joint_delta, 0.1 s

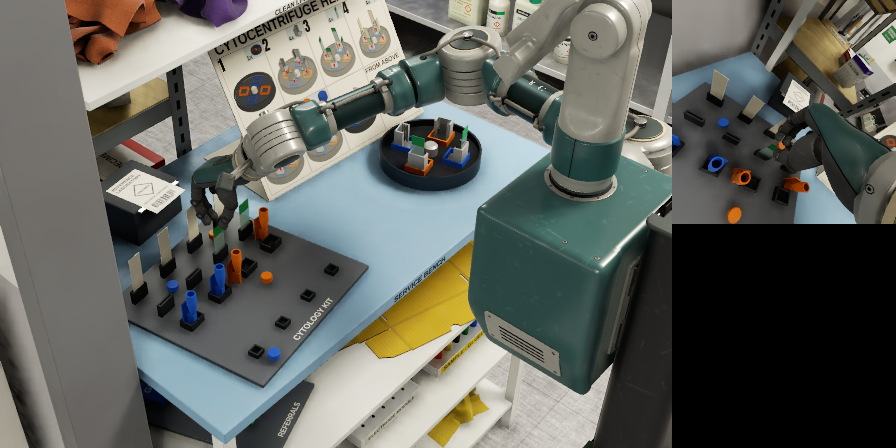R joints 86 20 -98 87 48 -61 71, 639 60 99, 6 3 -100, 98 18 6, 11, tips 15 34 125, 24 59 125, 7 59 125, -10 40 66, -21 40 59. Torso joints 692. Base. Camera -343 834 1113, 52 -56 -64, -74 -68 0

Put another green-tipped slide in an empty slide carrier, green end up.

R482495497483494516493490t500505500i500497500m500496500r500500500l500500499 B500500500
